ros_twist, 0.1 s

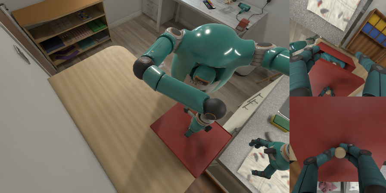R 470 -52 164, 4 -1 -100, -84 55 -4, 7, tips 0 -12 143, 12 11 144, -12 14 144. L 535 198 213, -1 1 -100, 99 -13 -1, 91, tips 0 55 145, 12 -53 147, -12 -53 147. Base. Camera 692 -230 799, -48 -11 -87, -24 97 1

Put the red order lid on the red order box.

right_twist: {linear: {x: -0.051, y: 0.081, z: -0.007}, angular: {x: 0.00, y: 0.00, z: 0.00}}
right_gripper: {position: 0.000}
right_thumb: {thumb_x: 0.000, thumb_y: 0.000, thumb_z: 0.000}
right_index: {index_x: 0.000, index_y: 0.000, index_z: 0.000}
right_middle: {middle_x: 0.000, middle_y: 0.000, middle_z: 0.000}
left_twist: {linear: {x: 0.000, y: 0.000, z: 0.000}, angular: {x: 0.00, y: 0.00, z: 0.00}}
left_gripper: {position: 0.091}
left_thumb: {thumb_x: 0.000, thumb_y: 0.000, thumb_z: 0.000}
left_index: {index_x: 0.000, index_y: 0.000, index_z: 0.000}
left_middle: {middle_x: 0.000, middle_y: 0.000, middle_z: 0.000}
cmd_vel: {linear: {x: 0.000, y: 0.000}, angular: {z: 0.00}}
